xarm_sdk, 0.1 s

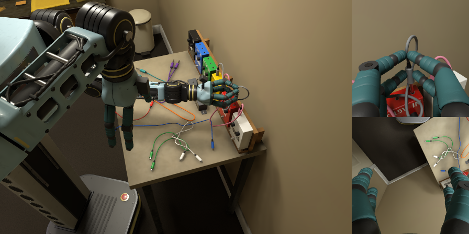R 411 -31 445, 0 0 -100, 0 100 0, 112, tips 19 -66 131, 19 66 131, -19 66 131, -19 -66 131. L 633 325 201, 99 15 2, 15 -98 -12, 0, tips 18 2 130, 19 -13 130, -19 -12 130, -19 11 130. Base. Camera 604 -349 888, -17 60 -78, 97 23 -4
right.set_servo_cartesian([410.5, -31.1, 445.1, -179.9, -0.1, 180.0])
right.set_gripper_position(850)
right.move_thumb(18.6, -65.9, 131.2)
right.move_index(18.6, 65.7, 131.2)
right.move_middle(-18.6, 65.7, 131.2)
right.move_ring(-18.6, -65.7, 131.2)
left.set_servo_cartesian([633.0, 324.9, 200.7, -81.0, -83.0, -90.5])
left.set_gripper_position(0)
left.move_thumb(18.3, 2.5, 130.5)
left.move_index(18.6, -12.9, 130.4)
left.move_middle(-18.6, -12.1, 130.4)
left.move_ring(-18.6, 10.7, 130.4)
base.move(0.0, 0.0, 0.0)

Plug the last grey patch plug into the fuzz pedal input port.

right.set_servo_cartesian([410.4, -31.2, 445.1, -179.9, -0.1, 180.0])
left.set_servo_cartesian([633.4, 325.0, 186.2, -81.6, -83.1, -89.9])
left.move_thumb(18.3, -7.5, 125.5)
left.move_index(18.6, 2.1, 123.9)
left.move_middle(-18.6, 2.9, 123.9)
left.move_ring(-18.6, -4.3, 123.9)
base.move(0.0, -0.1, 0.0)
